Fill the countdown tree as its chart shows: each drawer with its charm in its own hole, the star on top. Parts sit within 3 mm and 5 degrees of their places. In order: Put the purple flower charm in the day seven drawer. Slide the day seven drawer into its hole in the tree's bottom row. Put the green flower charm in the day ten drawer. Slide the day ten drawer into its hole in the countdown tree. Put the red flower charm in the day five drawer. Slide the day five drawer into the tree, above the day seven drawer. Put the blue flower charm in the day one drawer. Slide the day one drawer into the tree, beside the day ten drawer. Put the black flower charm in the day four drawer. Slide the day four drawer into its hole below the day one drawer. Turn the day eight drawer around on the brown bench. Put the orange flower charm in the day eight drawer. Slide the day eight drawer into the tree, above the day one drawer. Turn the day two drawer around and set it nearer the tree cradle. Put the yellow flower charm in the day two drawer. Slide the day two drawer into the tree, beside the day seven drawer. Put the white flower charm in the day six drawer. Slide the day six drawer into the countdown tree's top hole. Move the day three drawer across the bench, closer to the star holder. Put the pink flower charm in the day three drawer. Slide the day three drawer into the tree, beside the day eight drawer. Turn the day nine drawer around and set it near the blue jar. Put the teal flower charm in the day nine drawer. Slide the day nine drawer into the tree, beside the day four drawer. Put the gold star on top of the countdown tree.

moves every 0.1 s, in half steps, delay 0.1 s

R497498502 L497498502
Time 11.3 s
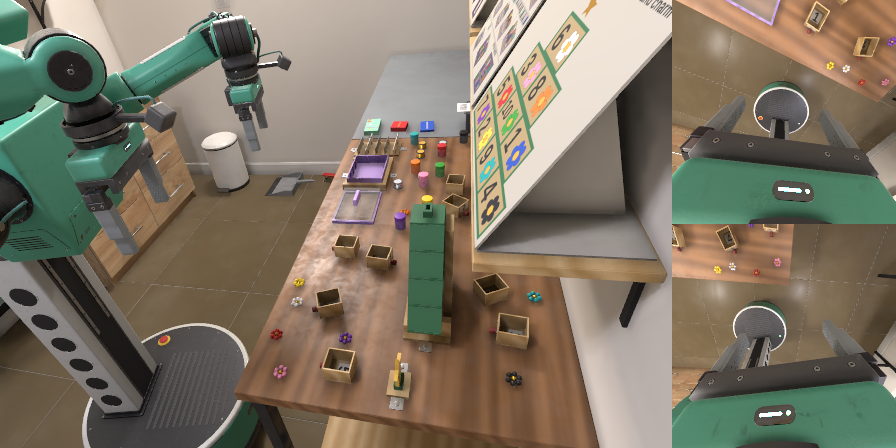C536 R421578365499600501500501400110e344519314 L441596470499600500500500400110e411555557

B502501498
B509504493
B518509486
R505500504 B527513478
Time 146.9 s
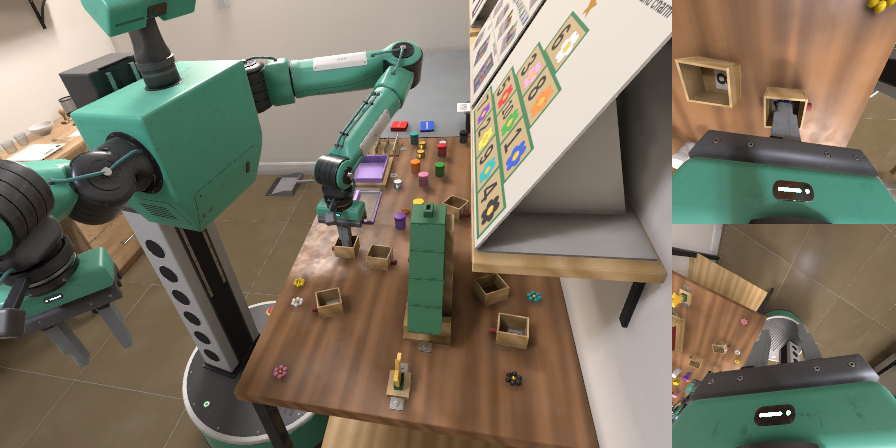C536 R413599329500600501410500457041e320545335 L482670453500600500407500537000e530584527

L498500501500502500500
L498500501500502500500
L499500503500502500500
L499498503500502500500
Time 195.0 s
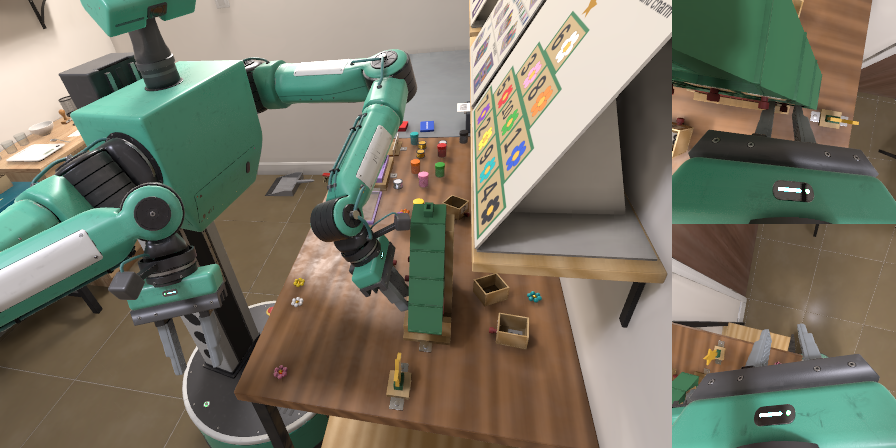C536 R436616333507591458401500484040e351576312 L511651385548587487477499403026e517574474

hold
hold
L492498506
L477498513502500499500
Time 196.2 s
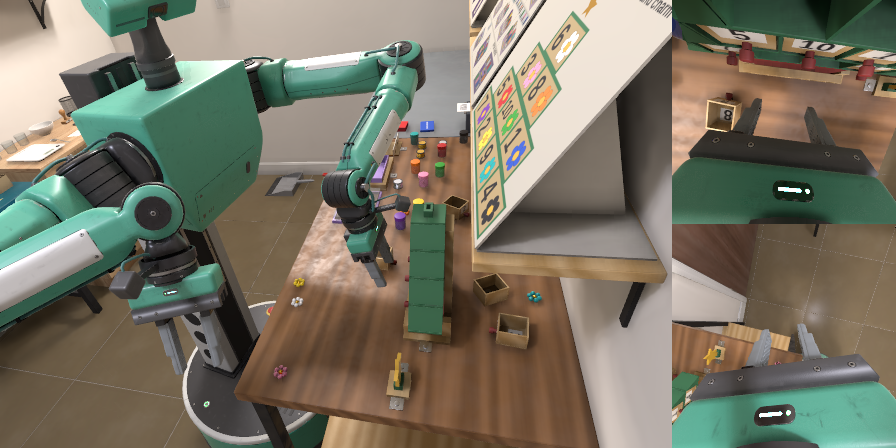C536 R437616333507591458401500484040e351576312 L503656414523597492470500405064e526576496

L493520608512508528500e516516604
L493516598509506525500
L495512573507504517500
L497510545504502509500
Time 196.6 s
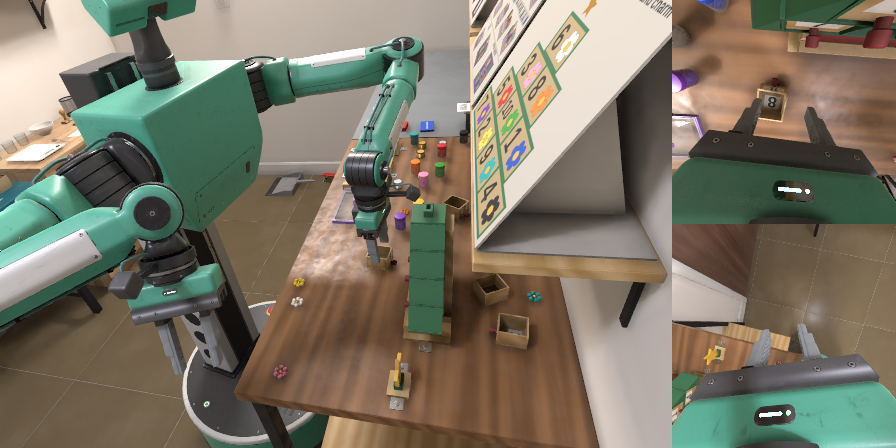C536 R436616333507591458401500484040e351576312 L502660436503600498465499406064e530579519

L497504521
hold
hold
hold
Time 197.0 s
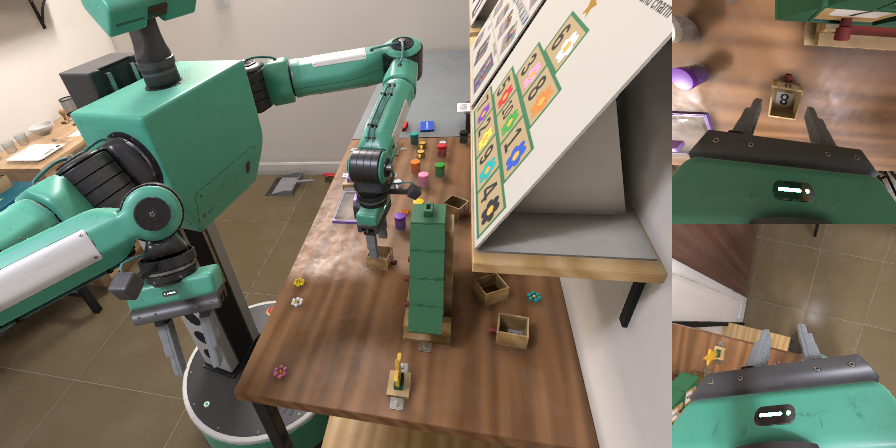C536 R436616332507591459401500485040e350576312 L502661440500600499464500407064e530581525

hold
L499518503501500502500
L498534501
L498538501
L501530502
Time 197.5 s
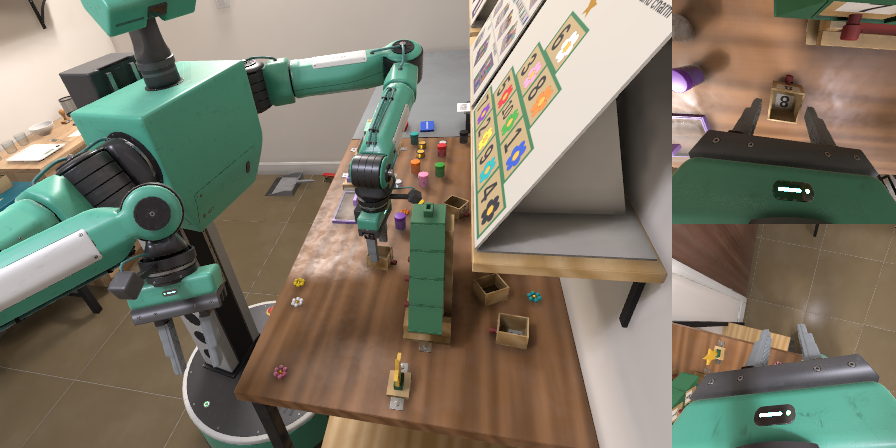C536 R436616333507591458401500484040e351576312 L501664440500600500465500407064e530583524

L499516503
L498502501500500500460
L498498501500500500460
L499498503499500498460
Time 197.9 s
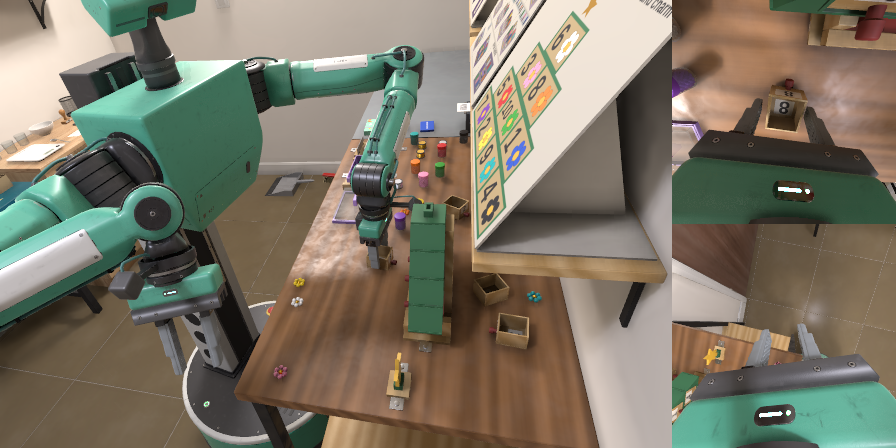C536 R436616333507591458401500484040e351576312 L502669439499600500465500406052e530586523

L499498503499500498490
L499496503500500500490
L499484503500500500490
L498474501500502500500
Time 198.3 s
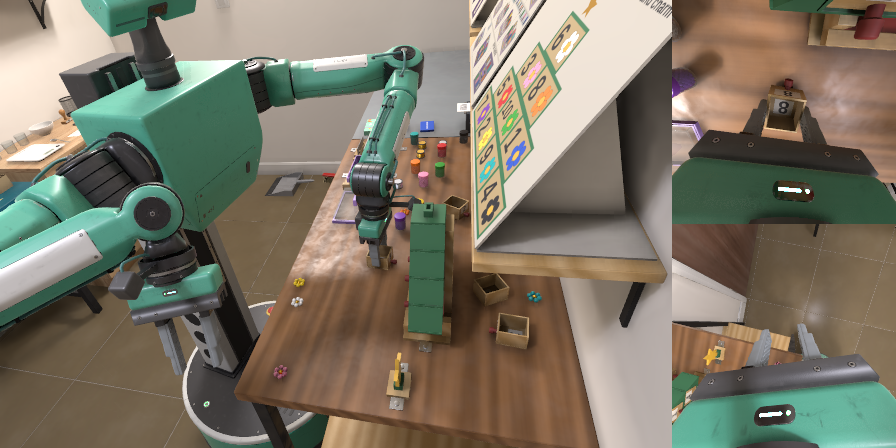C536 R436616333507591458401500485040e351576312 L502669439500600500465500406047e530586523

L498476501500514500500e501480497
L499484503500530500500
L498490504500548500500
L497492502500560500500
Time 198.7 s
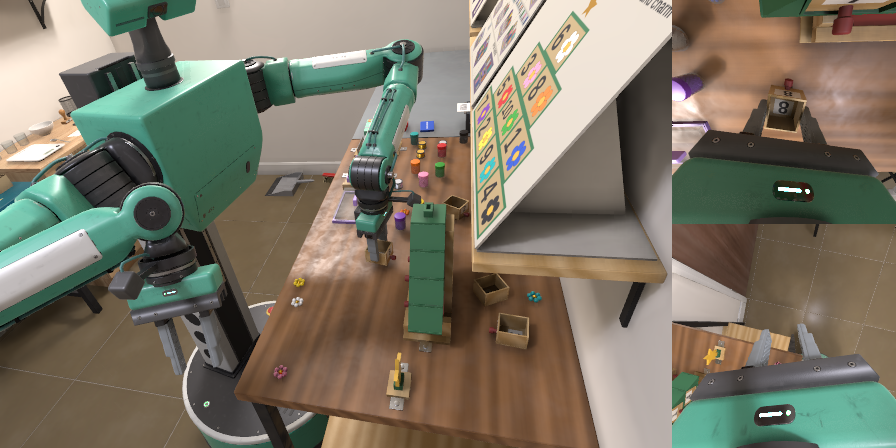C536 R436616333507591458401500484040e351576312 L501665439500600500454500411047e530582523

L497492502500564500500
L494492502500566500500e499486491
L494494502502566499500
L494496502502566499500
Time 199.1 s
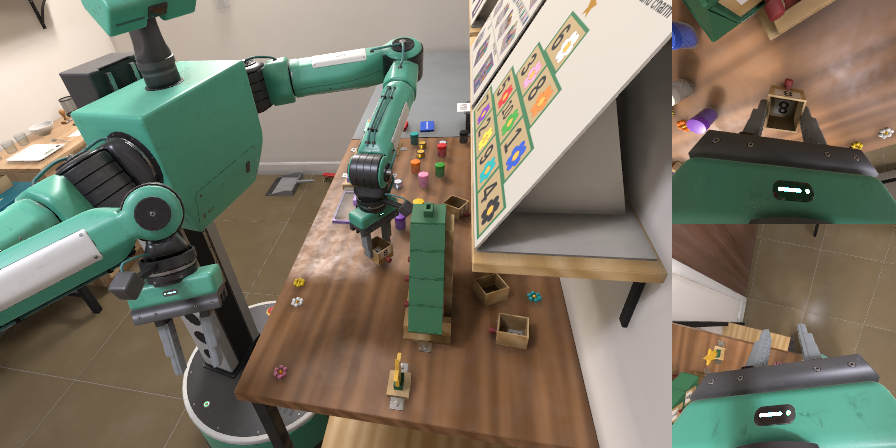C536 R436616333507591458401500484040e351576312 L501663439500600500418500442047e530580523

L495496503500566500500
L497494502500566500500
L497494502500566500500
L494496502500566500500e501488497
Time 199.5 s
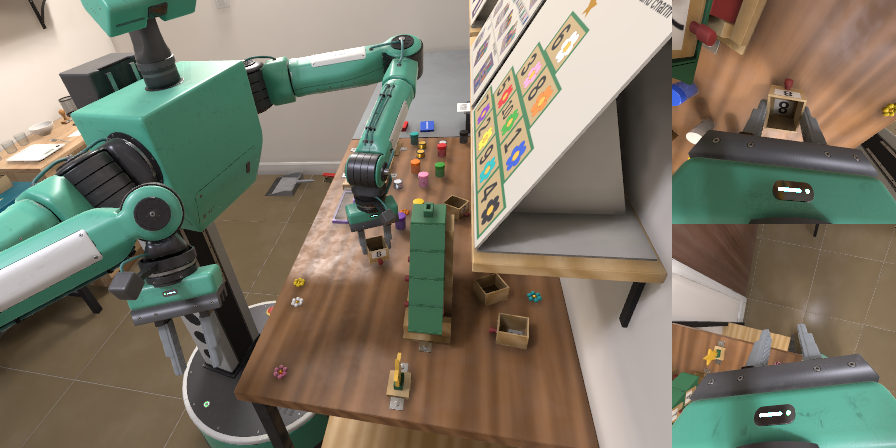C536 R436616333507591458401500485040e351576312 L500663439500600500401500489047e530579522

L495496503500566500500
L497496502500566500500
L497496502500566500500
L494494502500568500500
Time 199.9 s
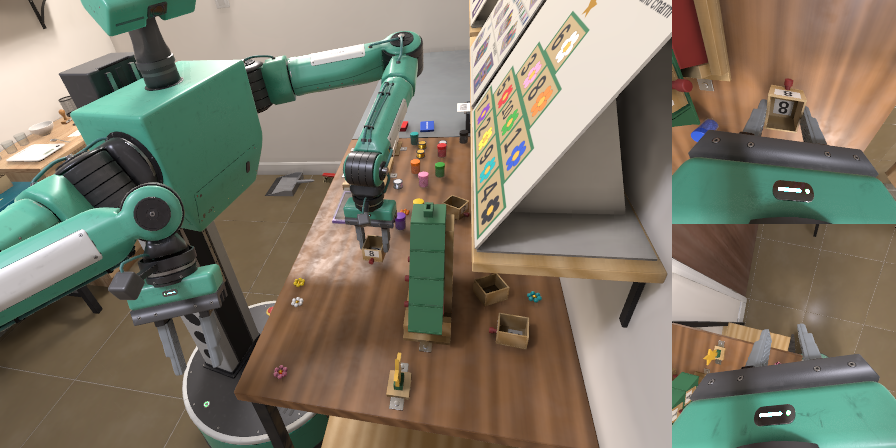C536 R436616333507591458401500484040e351576312 L499662439500600500408500538047e530577522

L494494502500568500500e499490496
L497496502500566500500
L497496502500566500500
L495496503500566500500
